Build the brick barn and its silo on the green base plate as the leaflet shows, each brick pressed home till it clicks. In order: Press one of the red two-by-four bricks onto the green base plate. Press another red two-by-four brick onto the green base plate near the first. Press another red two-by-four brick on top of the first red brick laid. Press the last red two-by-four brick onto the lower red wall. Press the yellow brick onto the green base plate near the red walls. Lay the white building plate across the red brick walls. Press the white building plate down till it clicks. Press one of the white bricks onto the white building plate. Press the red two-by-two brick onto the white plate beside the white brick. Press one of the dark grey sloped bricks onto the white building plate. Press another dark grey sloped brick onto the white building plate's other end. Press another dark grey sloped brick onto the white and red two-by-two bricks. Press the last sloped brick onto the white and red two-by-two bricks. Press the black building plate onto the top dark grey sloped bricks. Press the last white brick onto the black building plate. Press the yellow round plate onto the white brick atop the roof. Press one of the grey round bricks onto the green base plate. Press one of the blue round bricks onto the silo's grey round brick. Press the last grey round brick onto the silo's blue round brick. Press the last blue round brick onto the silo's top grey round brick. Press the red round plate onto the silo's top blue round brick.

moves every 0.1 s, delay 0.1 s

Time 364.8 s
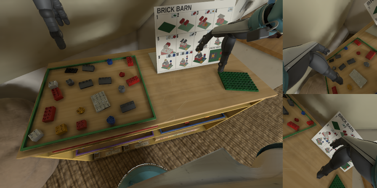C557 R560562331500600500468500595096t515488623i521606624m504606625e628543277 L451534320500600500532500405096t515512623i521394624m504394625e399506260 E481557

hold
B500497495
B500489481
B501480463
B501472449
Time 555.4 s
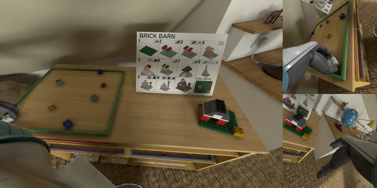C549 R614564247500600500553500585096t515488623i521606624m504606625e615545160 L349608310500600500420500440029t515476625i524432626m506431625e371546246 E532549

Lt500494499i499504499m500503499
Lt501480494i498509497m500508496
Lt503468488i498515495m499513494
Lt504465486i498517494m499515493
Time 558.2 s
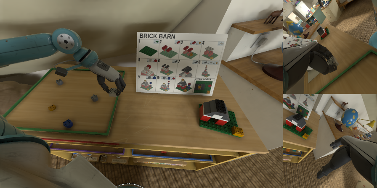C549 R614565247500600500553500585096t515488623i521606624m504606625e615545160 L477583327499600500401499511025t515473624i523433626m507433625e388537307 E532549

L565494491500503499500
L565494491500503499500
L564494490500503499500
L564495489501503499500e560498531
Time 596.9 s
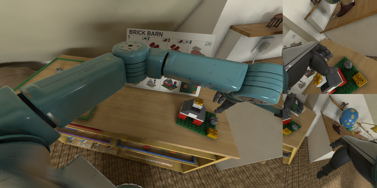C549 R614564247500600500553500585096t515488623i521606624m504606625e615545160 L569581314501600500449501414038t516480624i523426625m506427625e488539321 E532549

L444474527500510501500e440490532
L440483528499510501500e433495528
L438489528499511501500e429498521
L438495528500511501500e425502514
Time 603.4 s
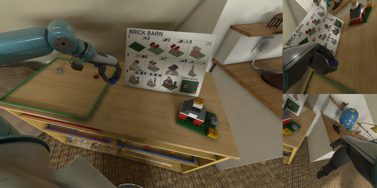C549 R614564247500600500553500585096t515488623i521606624m504606625e615545160 L474579345499600500418499443023t515474624i524435625m507435625e387537306 E532549

L565486498500496499500e550504549
L565487493501495499500
L564488488501494500500
L563490484500493500500
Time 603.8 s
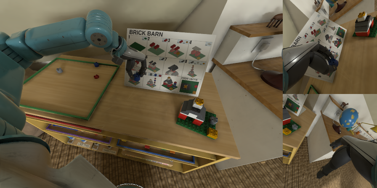C549 R614564247500600500553500585096t515488623i521606624m504606625e615545160 L501574342499600500422499438023t515474624i524435625m507436625e411539325 E532549

L563490481500492499500e568495526
L562492477500492499500e571492518
L561494475500491500500e573492511
L560497473500490500500e574493503
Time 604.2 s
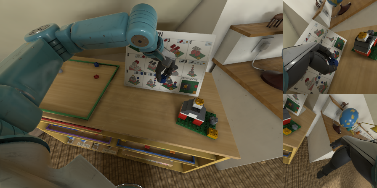C549 R614564247500600500553500585096t515488623i521606624m504606625e615545160 L528570334499600500430499428023t515474624i524435625m507435625e441536334 E532549

L560500472501490499500e573494496
L560502471501490499500e572495488
L560506471500490499500e570498481
L559511471500491500500e566501474
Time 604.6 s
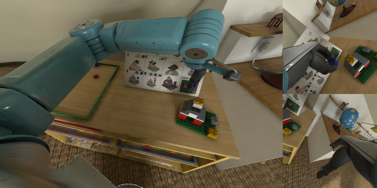C549 R614564247500600500553500585096t515488623i521606624m504606625e615545160 L553571322500600500442500418023t515474624i524435625m507435625e472534329 E532549

L555520473500491500500e560506470
L551529475500491499500e553512467
L541538479500493499500t504471489e541518470
L530543483500495499500
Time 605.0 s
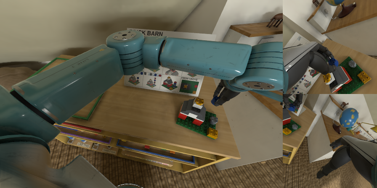C549 R614564247500600500553500585096t515488623i521606624m504606625e615545160 L575582311499600500454499411023t515474624i524435625m507435625e495538316 E532549

L517541490500497499500
L508536494
L502527497
L500518499
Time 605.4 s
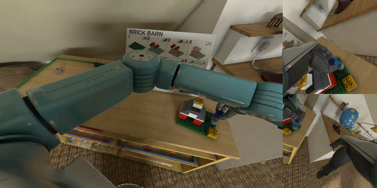C549 R614564247500600500553500585096t515488623i521606624m504606625e615545160 L580597308500600500456500410023t516473624i524435626m507435626e500547311 E532549

L500509500
L500503501
hold
hold
hold
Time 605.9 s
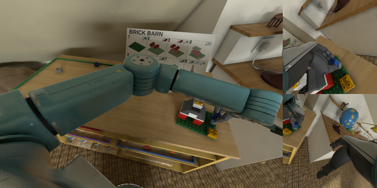C549 R614564247500600500553500585096t515488623i521606624m504606625e615545160 L580600308500600500456500410023t516473624i524435626m507435626e499548311 E532549

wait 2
L499501499502501500500
L498503498503502499500t502472490
L499503499
L500503500
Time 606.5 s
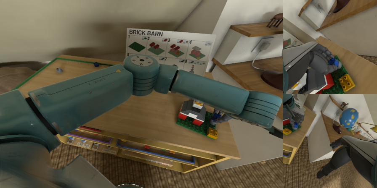C549 R614564247500600500553500585096t515488623i521606624m504606625e615545160 L579600308501600502454502411023t516473624i524435626m507435626e499548311 E532549

L500502501
L500502501
hold
L501502500500501500500
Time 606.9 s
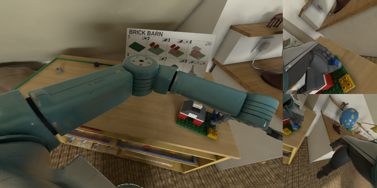C549 R614564247500600500553500585096t515488623i521606624m504606625e615545160 L579601308501600502454502411023t516473624i525435626m507435626e499549311 E532549

L501505500
L499508500
L499511500e500502499
L499513500
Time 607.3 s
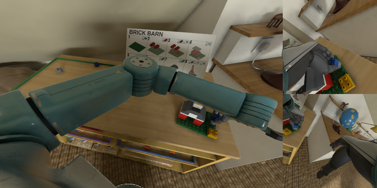C549 R614564247500600500553500585096t515488623i521606624m504606625e615545160 L580602308501600502454503412023t516473624i525435626m507435626e499549311 E532549

L498511500
hold
L499511500
hold
L499510500t502478494i498511497m499511496
L499505500t500492498i499504499m500504499
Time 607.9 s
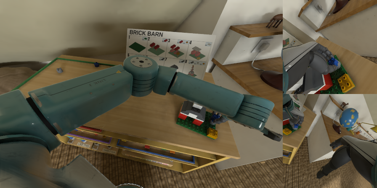C549 R614565247500600500553500585096t515488623i521606624m504606625e615545161 L580603308502600503454503411023t516473624i524435625m507436625e499549311 E532549

L499500500t500501500i500499500m500499500
L499500500t500501500i500499500
L500500500500499501500t500502500i500498500m500499500
Lt500502500i500498500m500498500
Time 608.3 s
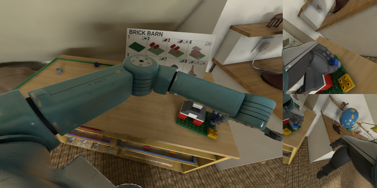C549 R614564247500600500553500585096t515488623i521606624m504606625e615545160 L579602308501600502454502411027t516476624i525433626m507434626e499549311 E532549

L500498500t500503500i500497500m500497500
L500489500499500500500t500507500i500492500m500490500
L499477502498500500500i499492500
L494462508
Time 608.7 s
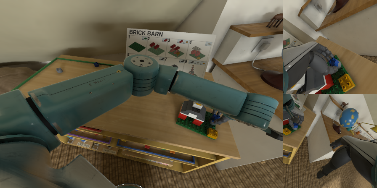C549 R614564247500600500553500585096t515488623i521606624m504606625e615545160 L579599308500600501454501411038t516480624i525427626m507427626e499547311 E532549

L486451514e488472515
L474452523e476472523
L463459530e464478528
L454469536499499501500t499500500e454486530
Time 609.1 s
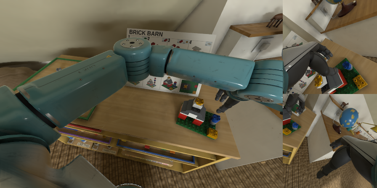C549 R614564247500600500553500585096t515488623i521606624m504606625e615545160 L571580316501600501454501411045t516483624i524423626m507423626e488536321 E532549

L449477537e449491528
L446486537e445496525
L445490537e442498520
L444494536e440501515
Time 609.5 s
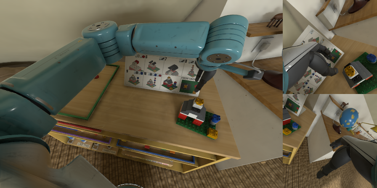C549 R614564247500600500553500585096t515488623i521606624m504606625e615545160 L549571331500600500455500411045t515483624i524423626m507423626e465533331 E532549

L443497534e438502510
L441500532500499500500e437504504
L440501531e437504498
L439503528500498501500e438504493
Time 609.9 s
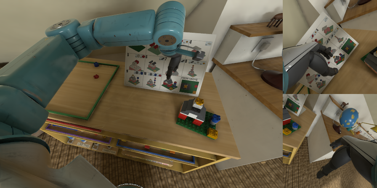C549 R614564247500600500553500585096t515488623i521606624m504606625e615545160 L524570345501600500455500410045t515483624i524423626m507423626e437535333 E532549

L438505526500497501500e441505488
L438506524500496501500e442504483
L437506523500495500500e443502477
L436508521500494500500
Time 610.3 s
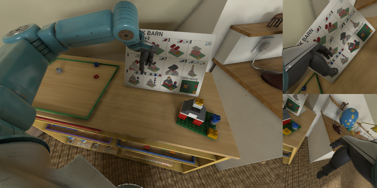C549 R614564247500600500553500585096t515488623i521606624m504606625e615545160 L498571356500600500459500409045t515483624i524423626m507423626e412537326 E532549

L436509519500493500500
L436509518500492501500
L436509517499491501500
L435510516499489500500
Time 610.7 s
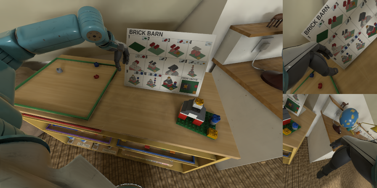C549 R614564247500600500553500585096t515488623i521606624m504606625e615545160 L470575364500600500469500405045t515483624i524423626m507423626e393538312 E532549

L435510516500488500500
L435510516500488501500
L436510516500488501500
L436510517500487500500
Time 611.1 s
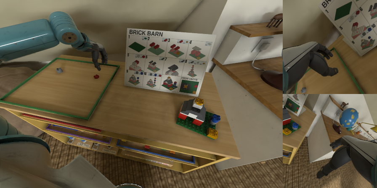C549 R614564247500600500553500585096t515488623i521606624m504606625e615545160 L442580371500600500486500401045t515483624i524423626m507423626e381536298 E532549

L436511518500486500500e488499480
L437511519501486500500e492501485
L438511520501486500500e495500490
L437512520500486501500e498500496
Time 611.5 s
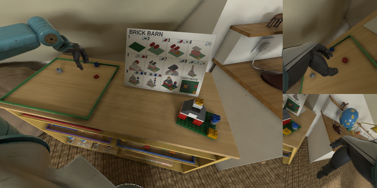C549 R614564247500600500553500585096t515488623i521606624m504606625e615545160 L415584379501600500506500400045t515483624i524423626m507423626e378535291 E532549

L437513521500487501500e500503501
L438513523501487501500e503503506
L440513524501488500500
L445514523500490500500
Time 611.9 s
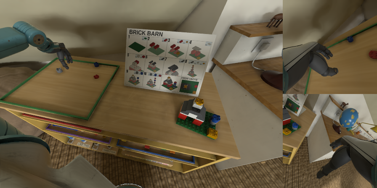C549 R614564247500600500553500585096t515488623i521606624m504606625e615545160 L388590388500600500526500403045t515483624i524423626m507423626e379536294 E532549

L449514522500493501500
L458514518501495501500
L468513515501497501500
L479512511
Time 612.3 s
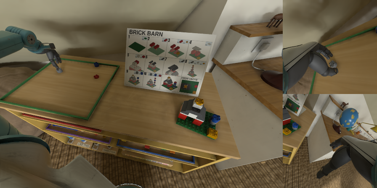C549 R614564247500600500553500585096t515488623i521606624m504606625e615545160 L367596396501600500535500406045t515483624i524423626m507423626e384538303 E532549

L488511507
L495506503
hold
hold
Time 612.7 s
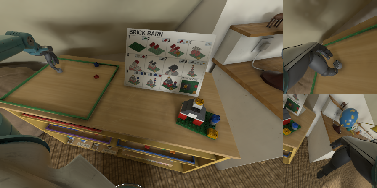C549 R614564247500600500553500585096t515488623i521606624m504606625e615545160 L362599398500600500535500407045t515483624i524423626m507423626e387540306 E532549

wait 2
L500500500
L500501500
L500506500
L500511501
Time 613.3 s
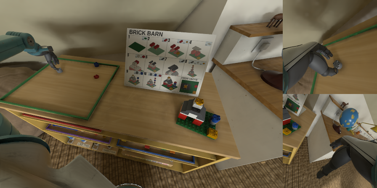C549 R614564247500600500553500585096t515488623i521606624m504606625e615545160 L363599398500600500535500407045t515483624i524423626m507423626e387540306 E532549

L500514501
L500515500
L500513500
L500511500t500497500i500504499m500504499
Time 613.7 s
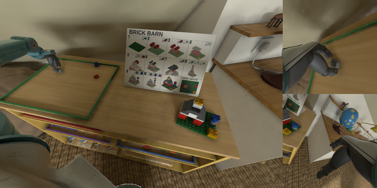C549 R614564247500600500553500585096t515488623i521606624m504606625e615545160 L363605399500600500536500407045t515483624i524423626m507423626e388542308 E532549

L500507500t500495500i500506499m500506499
L500504500i500505500
Lt500496500i500504500m500504500
Lt500496500i500504500m500504500
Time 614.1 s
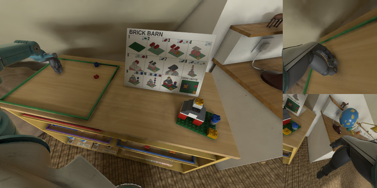C549 R614564247500600500553500585096t515488623i521606624m504606625e615545160 L363608399500600500535500407035t515479624i524428625m507428625e389542308 E532549

Li500505500m500504500
Lt500496500i500504500m500504500
Lt500496500i500504500m500504500
Lt500501500i500502500m500504500
